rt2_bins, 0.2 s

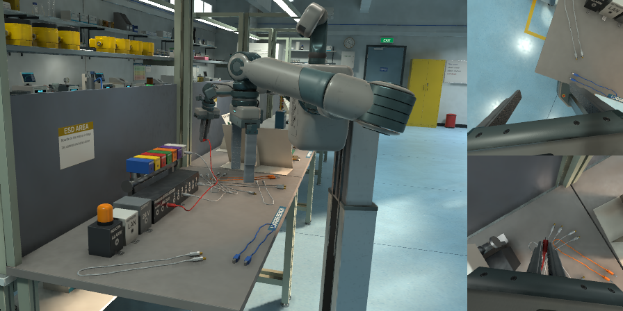R 481 -651 1033, 14 -20 -97, -83 -55 0, 13. L 334 498 1149, 0 0 -100, 20 -98 0, 128. Base. Camera 392 1532 1405, -3 -98 -21, -100 3 4

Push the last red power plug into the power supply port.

0 94 149 119 140 136 143 254 128 128 128 128 128 128 0 128 128 128
